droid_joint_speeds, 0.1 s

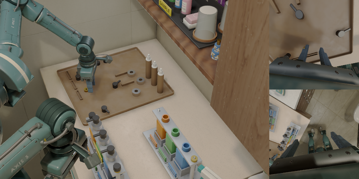R joints 119 15 -92 88 118 -97 74, 416 -9 353, 0 0 -100, 0 -100 0, 110. L joints 58 127 -99 115 95 -50 2, 125 570 62, 1 0 -100, 30 -95 0, 36. Torso joints 464. Base. Camera 750 -380 1063, -30 67 -67, 92 39 -2

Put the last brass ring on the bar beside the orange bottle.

[0.00, 0.00, 0.00, -0.01, 0.00, 0.00, -0.01, 0.00, 0.11, 0.15, -0.30, -0.18, 0.09, 0.15, -0.15, 0.67, -0.001, 0.000, 0.000, 0.00]
